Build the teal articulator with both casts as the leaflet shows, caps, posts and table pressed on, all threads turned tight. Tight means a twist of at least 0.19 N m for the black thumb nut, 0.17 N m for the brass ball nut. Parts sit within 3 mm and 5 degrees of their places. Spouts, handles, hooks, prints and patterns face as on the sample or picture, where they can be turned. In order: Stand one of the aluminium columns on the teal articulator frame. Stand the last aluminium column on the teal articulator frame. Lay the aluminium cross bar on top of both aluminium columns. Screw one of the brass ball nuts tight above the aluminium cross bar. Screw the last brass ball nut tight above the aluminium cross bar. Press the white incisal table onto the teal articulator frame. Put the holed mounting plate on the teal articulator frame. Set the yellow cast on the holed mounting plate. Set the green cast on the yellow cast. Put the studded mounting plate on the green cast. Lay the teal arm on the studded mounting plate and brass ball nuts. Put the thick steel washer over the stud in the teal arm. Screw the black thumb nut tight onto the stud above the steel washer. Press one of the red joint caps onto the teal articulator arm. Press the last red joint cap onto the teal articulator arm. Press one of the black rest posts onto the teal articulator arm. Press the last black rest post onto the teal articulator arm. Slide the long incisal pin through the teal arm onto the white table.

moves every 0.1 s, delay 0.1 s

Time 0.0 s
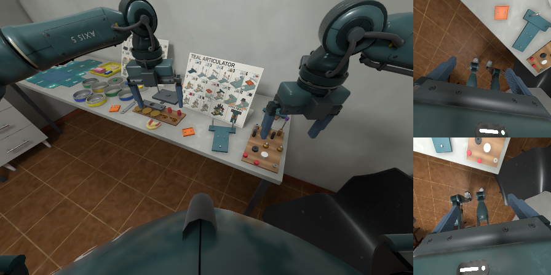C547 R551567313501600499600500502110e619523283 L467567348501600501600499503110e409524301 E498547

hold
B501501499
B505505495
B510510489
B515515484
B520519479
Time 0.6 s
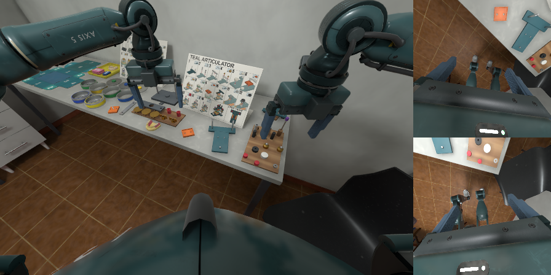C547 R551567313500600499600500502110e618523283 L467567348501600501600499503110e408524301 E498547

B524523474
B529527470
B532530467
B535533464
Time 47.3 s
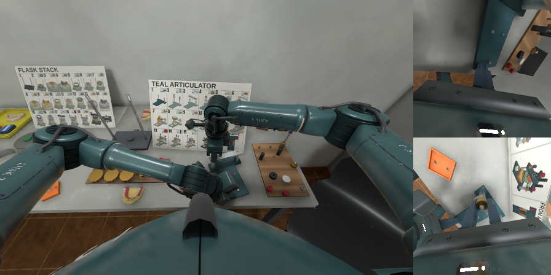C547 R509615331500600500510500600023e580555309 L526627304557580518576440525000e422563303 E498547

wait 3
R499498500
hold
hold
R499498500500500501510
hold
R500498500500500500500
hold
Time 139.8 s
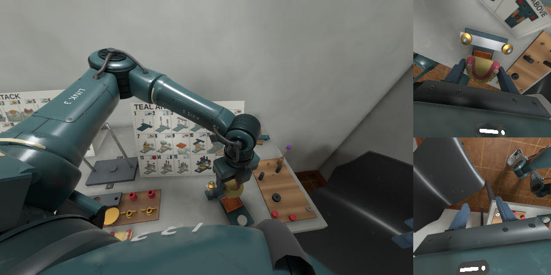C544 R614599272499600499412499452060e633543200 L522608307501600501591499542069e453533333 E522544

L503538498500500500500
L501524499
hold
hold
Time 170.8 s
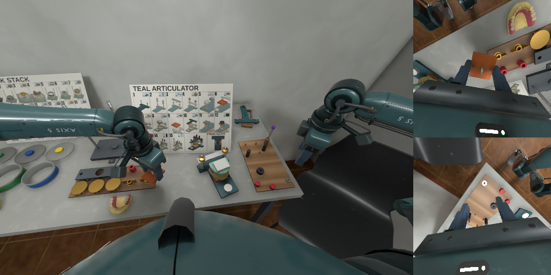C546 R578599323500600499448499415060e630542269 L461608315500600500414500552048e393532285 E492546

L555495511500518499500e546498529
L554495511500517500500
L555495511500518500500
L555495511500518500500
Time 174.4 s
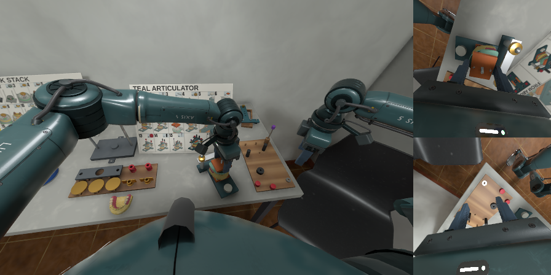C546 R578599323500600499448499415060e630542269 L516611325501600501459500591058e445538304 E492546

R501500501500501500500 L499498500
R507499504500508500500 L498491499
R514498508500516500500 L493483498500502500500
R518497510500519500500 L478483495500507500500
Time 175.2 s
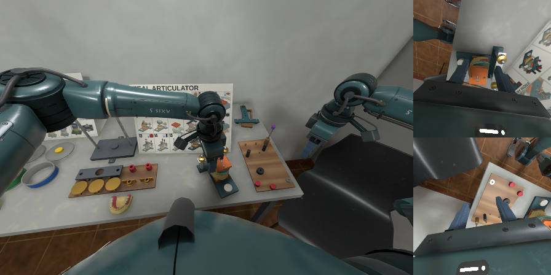C546 R586597328499600499423499436060e631541268 L502604322501600501474499597058e430533303 E492546

R518497510500520499500 L451494487499516501500
R518497510500520499500 L452494486500516500500
R518497511501520500500 L451493486500516500500
R518496511501519500500 L451493487499517500500
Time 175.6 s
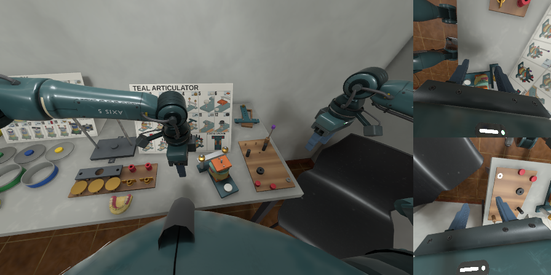C546 R594595332500600499408499461060e631541267 L481601316501600501497499600058e410529296 E492546

R518496510500519500500 L452494487499517501500
R517497510500520500500 L452494487500516501500
R517497510500520500500 L455494487500515500500
R518497510500520499500 L471496492500510500500
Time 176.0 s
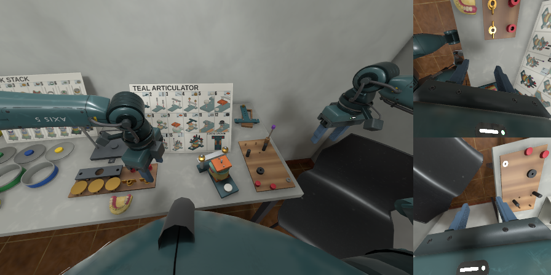C546 R602594337499600499401499489060e631541267 L461598311500600501521499598058e391528283 E492546

R518497511500519499500
R519497511500519500500 L500500500
R519497511500520500500
R518497510501520500500 L500500500
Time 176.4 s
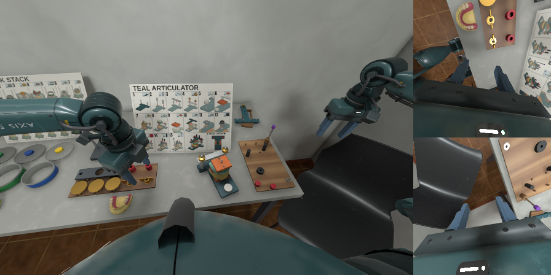C546 R609593341500600499401500517060e630541269 L453597309500600502530498595058e385528277 E492546

R516497509501518500500
R511498506500511500500
hold
hold
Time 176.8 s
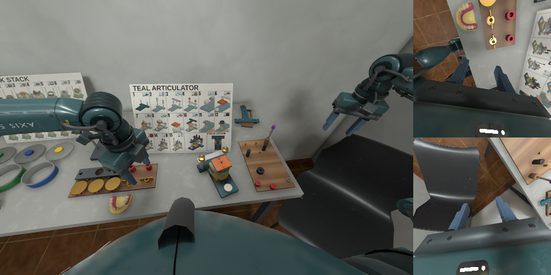C546 R616591345499600500409499540060e629542271 L453597309500600501530498595058e385528277 E492546

R499500500500500499500
hold
R500500500500500500500
B500500501
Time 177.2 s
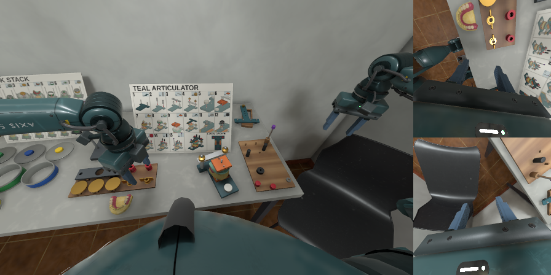C546 R616591345500600500409500541060e629542271 L453597309500600501530499595058e385528277 E492546

B503499509
B508496523
B515494540
B520492554
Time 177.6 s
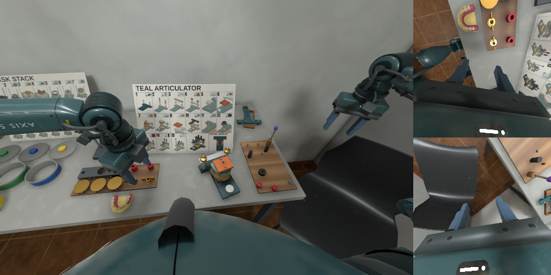C546 R616591345500600500409500541060e629542272 L453597309500600502530498595058e385528278 E492546

B523491565
B525490571
B525490571
B524490569
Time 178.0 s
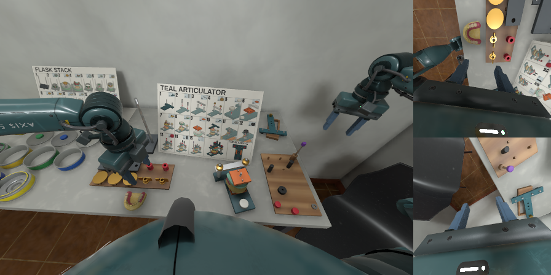C546 R616591345500600500409500541060e629542271 L453597309500600502530498595058e385528277 E492546

B521491560
B517493547
B512496533
B505498516
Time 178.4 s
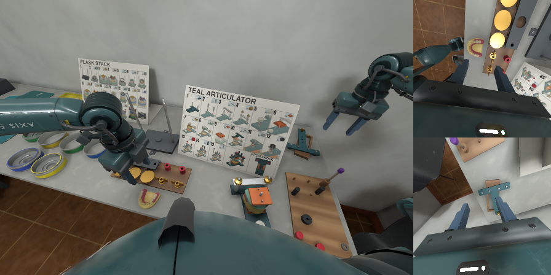C546 R616591345500600500409500541060e629542271 L453597309500600501530498595058e385528277 E492546

hold
hold
hold
hold
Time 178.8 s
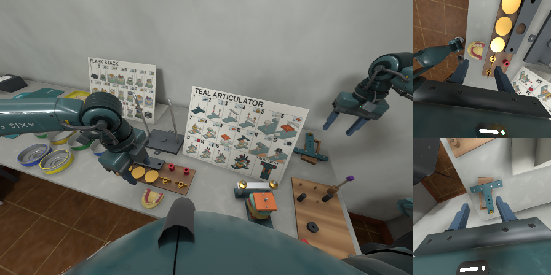C546 R616591345500600500409500541060e629542271 L453597309500600502530498595058e385528277 E492546

hold
hold
R501505504500500500485
R501512510
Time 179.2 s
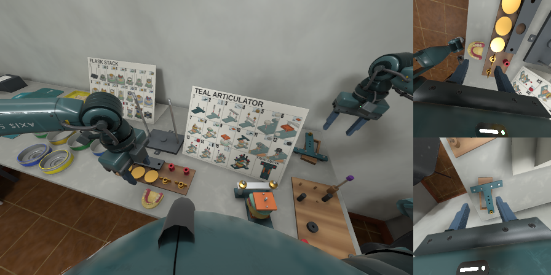C546 R616591345500600500409500541060e629542271 L453597309500600501530499595058e385528277 E492546

R502529517
R503544521
R504553522
R504553522500500500500
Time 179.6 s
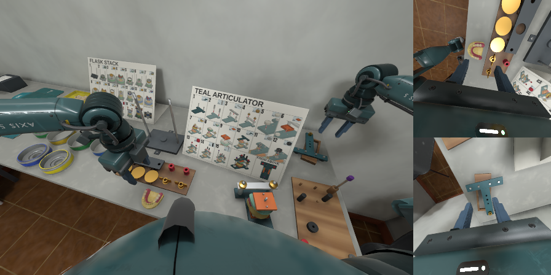C546 R617602351500600499409500541045e626545277 L453597309500600502530498595058e385528277 E492546

R503548519
R502540515
R501524508
R501509503
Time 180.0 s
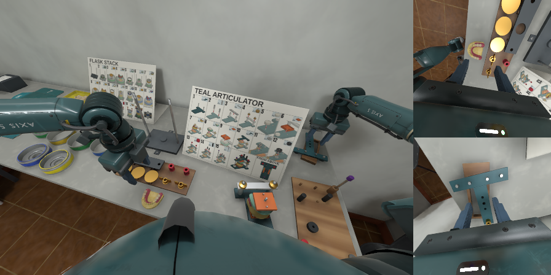C546 R618622359499600499409500541045e620553286 L453597309500600501530498595058e385528277 E492546

hold
hold
R499505500
R499510501
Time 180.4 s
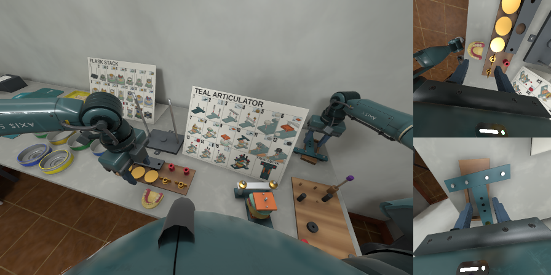C546 R618625359500600499409500541045e619554286 L453597309500600501530498595058e385528277 E492546

R499511501
R500508500
hold
hold
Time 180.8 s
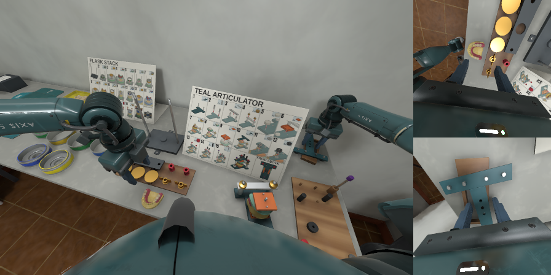C546 R618628360500600499409500541045e618556287 L453597309500600501530499595058e385528277 E492546

hold
R500500500500500500460
R500500500500500500460
R500500500500500500460
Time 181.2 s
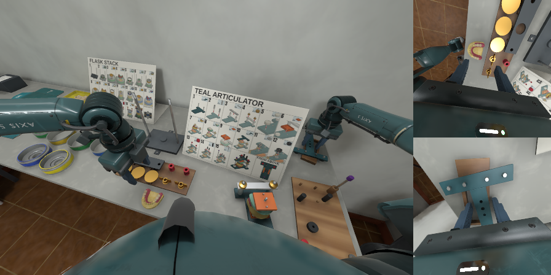C546 R618629359500600499409500541039e618556287 L453597309500600501530499595058e385528277 E492546

hold
hold
hold
R500494500
R500482500
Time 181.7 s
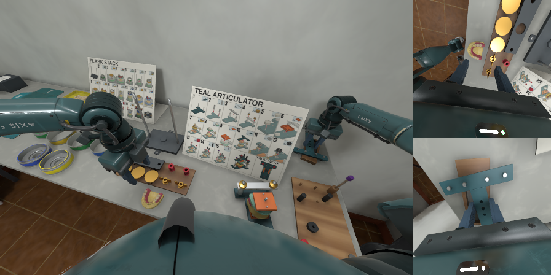C546 R618629359500600499409500541031e618556287 L453597309500600501530499595058e385528277 E492546

R500467501500497500500
R500454501500494500500
R498448497500491500500
R496450492500489500500
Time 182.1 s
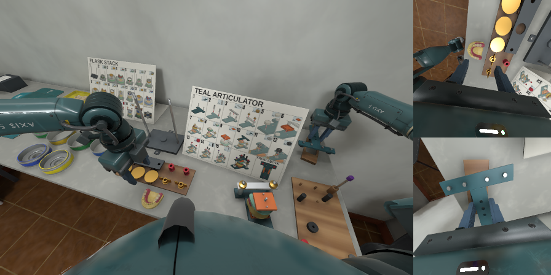C546 R618614359500600500407500536031e620552286 L453597309500600501530499595058e385528277 E492546

R493458482500486500500
R488467472500484500500
R484475462499482500500
R482480457499481500500
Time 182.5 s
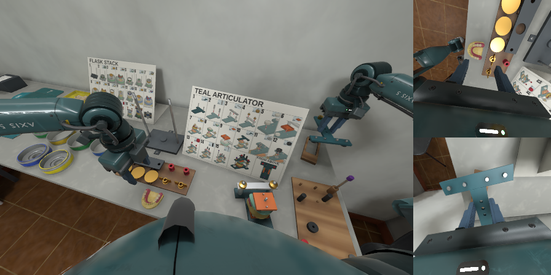C546 R614598351501600500401500515031e625545278 L453597309500600501530499595058e385528277 E492546

R481483454499480501500
R480483454500480501500
R480483454500480500500
R480483455499481500500
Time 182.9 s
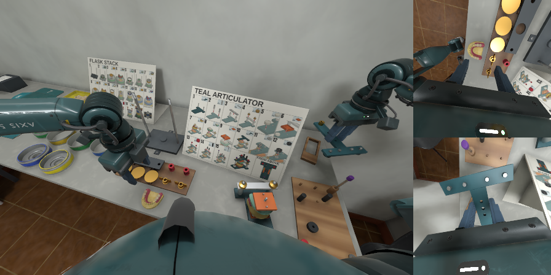C546 R606591332501600500401501487031e632540264 L453597309500600501530499595058e385528277 E492546

R485486464499485501500
R492493482499492501500
hold
hold
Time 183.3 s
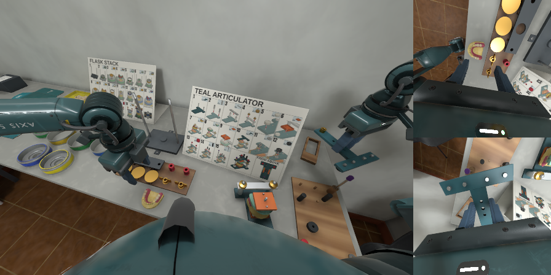C546 R601586320500600500405500470031e634536253 L453597309500600501530499595058e385528277 E492546

hold
B499501496
B495503485
B490505468
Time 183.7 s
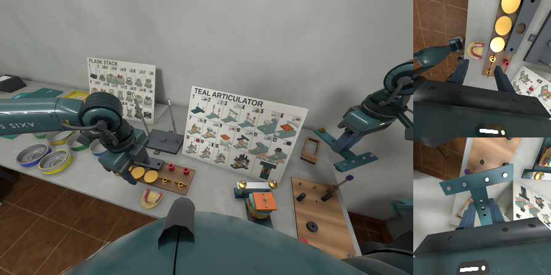C546 R601586320500600499405500470031e634536254 L453597309500600501530499595058e385528277 E492546

B484508452
B481511440
B478513433
B478513429
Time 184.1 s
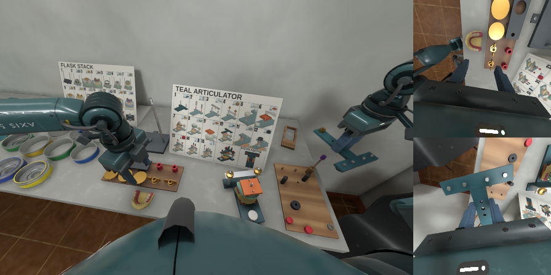C546 R601586320500600499405500470031e633536258 L453597309500600501530499595058e384528275 E492546

B478513429
B480511436
B483509447
B487507460
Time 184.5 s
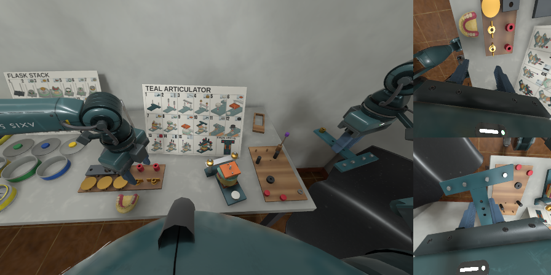C546 R601586320500600499405500470031e634536257 L453597309500600501530499595058e385528276 E492546

B492505476
hold
hold
hold
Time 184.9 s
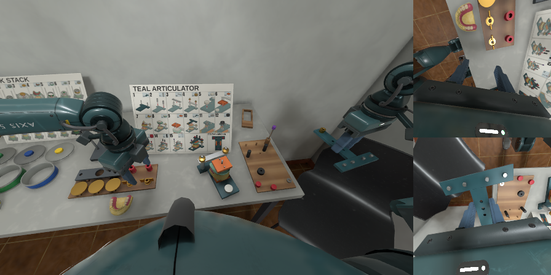C546 R601586320500600499405500470031e634536253 L453597309500600501530499595058e386528277 E492546

hold
hold
hold
hold
R500493500
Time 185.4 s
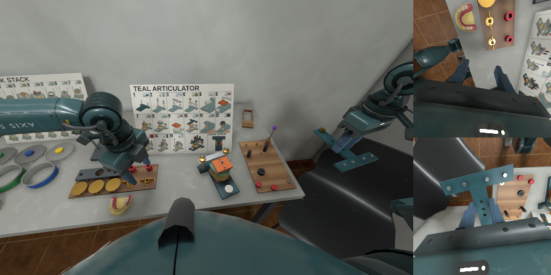C546 R601586320500600499405500470031e634536254 L453597309500600501530499595058e385528277 E492546

R500488500500496500500
R500490500500477500500
R500496500500457500500
R500500500500446500500
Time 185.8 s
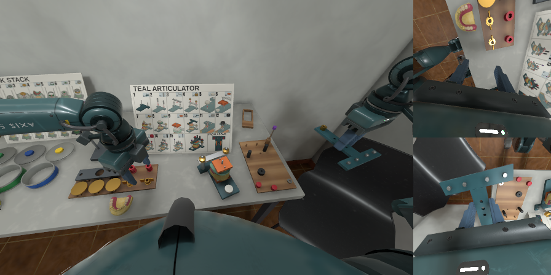C546 R601583321500600499409500458031e634536254 L453597309500600501530499595058e385528277 E492546

R499500500500444500500
R500499500500443500500
R500499499500443500500
R500499499500444500500
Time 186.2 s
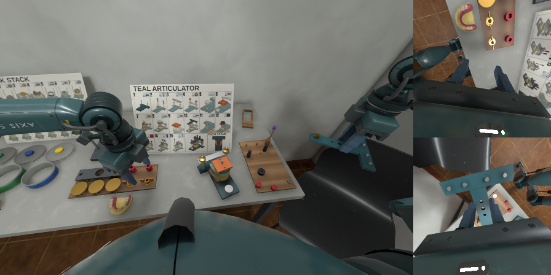C546 R601583321500600499467499406031e634536254 L453597309500600501530499595058e385528277 E492546

R500499500500443500500
R500499500500443500500
R497500500500446500500
R480503501500458499500
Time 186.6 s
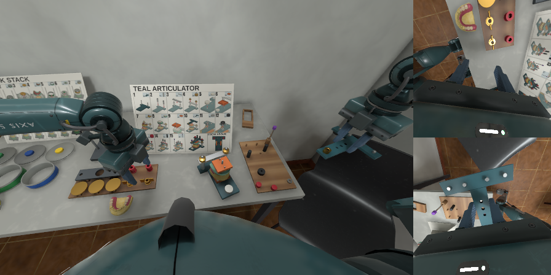C546 R601583320500600499546499411031e634535254 L453597309500600501530499595058e385528277 E492546

R462507502500472499500
R452509502500479500500
R451509503501481500500
R451509502501481500500e489511534
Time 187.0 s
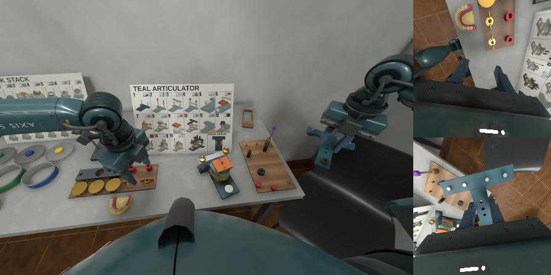C546 R589586321501600499582499443031e632539262 L453597309500600501530499595058e386528277 E492546

R451509502500481500500
R452508502500481501500
R451509502500481501500
R451509502500481500500
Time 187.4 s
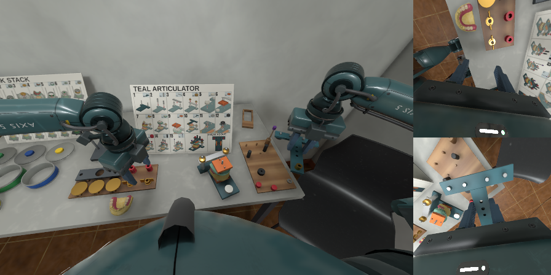C546 R568590322501600500595499467031e626545277 L453597309500600501530499595058e385528277 E492546

R451509502500481500500
R451508502500481500500
R452508503501481500500
R452508503501481500500e465508532
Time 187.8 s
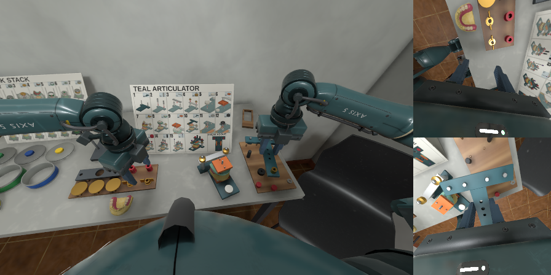C546 R548594323501600499600499495031e615551293 L453597309500600501530499595058e385528277 E492546

R452509502500481500500
R452509502500481500500
R453509502500481501500
R460511502501484501500
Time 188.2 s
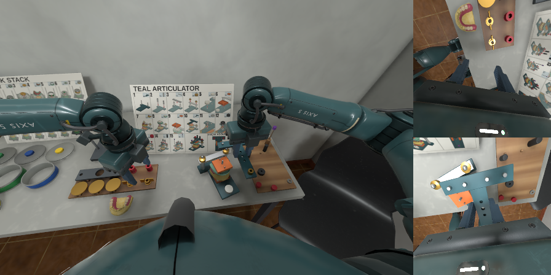C546 R528598324501600500597499522031e599555305 L453597309500600501530499595058e386528277 E492546

R469512501501488501500
R483508500500493500500
R495502500500498500500
R500499500
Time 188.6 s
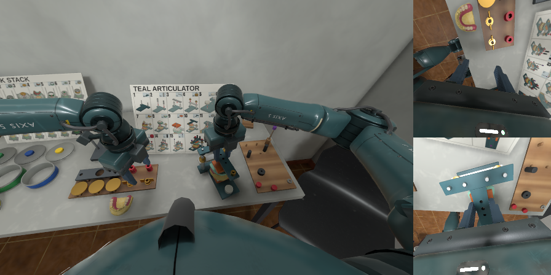C546 R515603325501600500592499540031e587558311 L453597309500600501530499595058e386528277 E492546

hold
hold
R500501501
R501503501
R501505501
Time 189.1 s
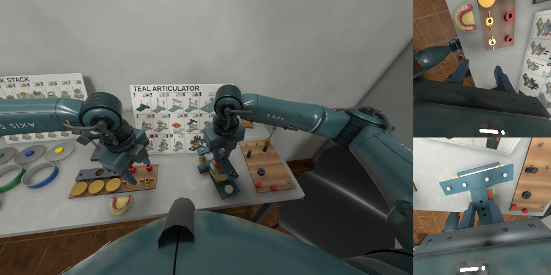C546 R514603325500600500592499540031e587558311 L453597309500600501530499595058e385528277 E492546

R500506500
R500506500
R500506500
R500506500
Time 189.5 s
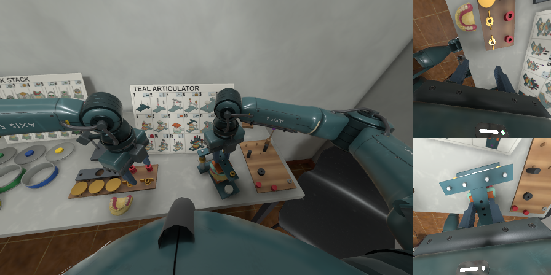C546 R515606325501600500592499540031e587559310 L453597309500600501530499595058e385528277 E492546

R500506500
R500506500
R500505500
R500503500
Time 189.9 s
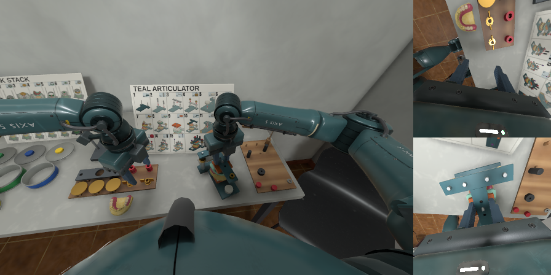C546 R515609325501600500592499540031e587560310 L453597309500600501530499595058e385528277 E492546

hold
hold
R500502500500500500510
hold
hold
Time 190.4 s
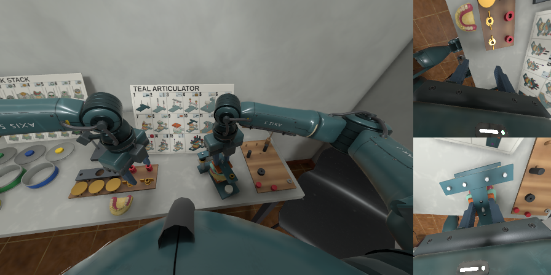C546 R515609325501600500592499540034e587560310 L453597309500600501530498595058e385528277 E492546

hold
R501490500 L503498500501501499460
R502471500 L510495500503504497460
R514470498500501500489 L518496499506508495460
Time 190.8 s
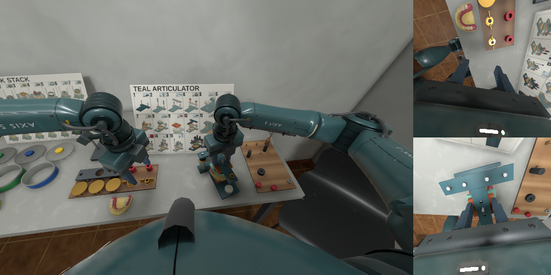C546 R515608325501600500592499540041e587560310 L454597309501600502530498595053e385528277 E492546

R533488496500504500500 L526503498509511492460
R548508494500506500500 L532509497510513491465
R554516494500507500500 L534511498510513490500
R554517494499507500500 L533511498511513490500
